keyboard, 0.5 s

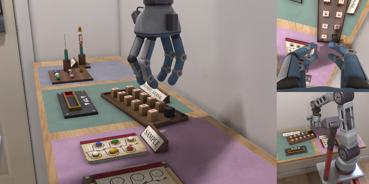R 38 176 650, 0 100 -1, 83 1 56, 34, tips 18 -28 147, 18 22 147, -18 22 147, -18 -22 147. Camera 288, 0 30 95, 100 1 0

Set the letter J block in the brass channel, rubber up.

> f41 w3 e1 x7 thumb 0 0 -1 index 0 -1 -1 middle 0 -1 -1 ring 0 1 -1
